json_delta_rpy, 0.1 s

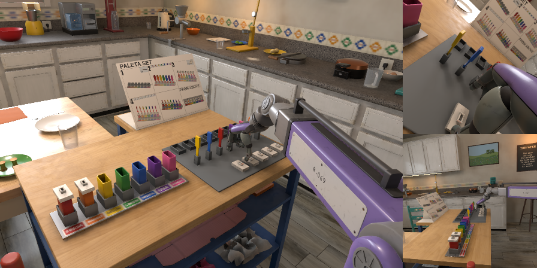R 631 -247 75, 0 1 -100, 100 3 0, 42, tips 15 5 122, 15 89 122, 6 36 87, -9 31 79, -18 32 70. Base. Camera 39 409 589, 68 -57 -46, -62 -78 4

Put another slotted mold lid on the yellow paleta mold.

{"arm": {"position": {"x": -0.8, "y": -3.9, "z": -5.7}, "grip": 0.46}}
